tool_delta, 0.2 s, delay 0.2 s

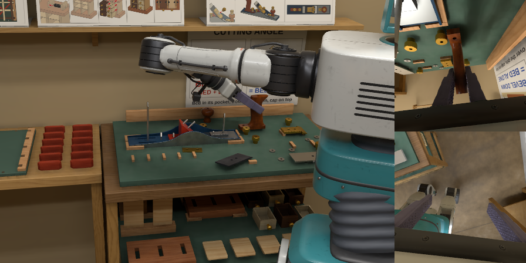R 682 380 1104, 0 100 0, 96 0 -27, 128. L 221 583 1455, 79 57 20, -24 0 97, 24. Base. Camera 682, 2 42 91, 100 -4 0

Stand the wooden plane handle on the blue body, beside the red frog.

R500500500 L485500490500500500476 B500500500
